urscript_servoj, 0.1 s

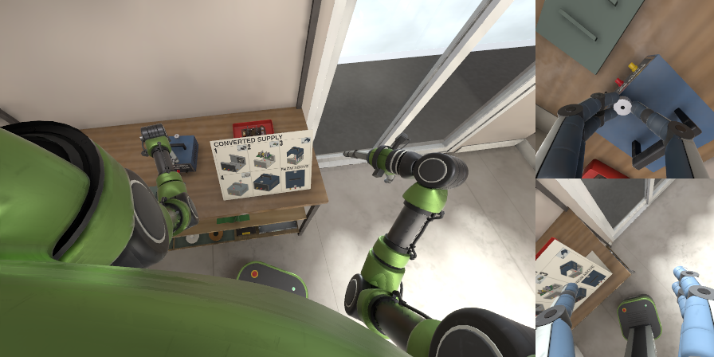R joints 4 5 131 45 -99 112, 523 -161 1239, 42 6 -91, -18 -97 -14, 126, tips 0 -75 146, 12 74 147, -12 74 147. L joints 45 17 73 -10 -56 -163, 456 618 969, -4 -6 -100, 51 86 -7, 14, tips 0 16 144, 12 -16 146, -12 -16 146. Torso joints 838. Base. Camera 93 22 1824, 43 15 -89, 33 -94 0
servoj([0.0688, 0.0868, 2.2927, 0.7848, -1.7345, 1.9621]) # right
rq_move(0) # right
set_thumb([0.000, -0.075, 0.146]) # right
set_index([0.012, 0.074, 0.147]) # right
set_middle([-0.012, 0.074, 0.147]) # right
servoj([0.7909, 0.3044, 1.2730, -0.1700, -0.9696, -2.8459]) # left
rq_move(226) # left
set_thumb([0.000, 0.016, 0.144]) # left
set_index([0.012, -0.016, 0.146]) # left
set_middle([-0.012, -0.016, 0.146]) # left
set_torso([0.838])
set_base([0.000, 0.000, 0.0000])

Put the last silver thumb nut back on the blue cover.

servoj([0.0699, 0.0862, 2.2935, 0.7857, -1.7349, 1.9617]) # right
servoj([0.7623, 0.3151, 1.2699, -0.3582, -1.0594, -2.4982]) # left
set_thumb([0.000, 0.017, 0.144]) # left
set_index([0.012, -0.017, 0.146]) # left
set_middle([-0.012, -0.017, 0.146]) # left
set_base([0.000, 0.000, 0.0002])
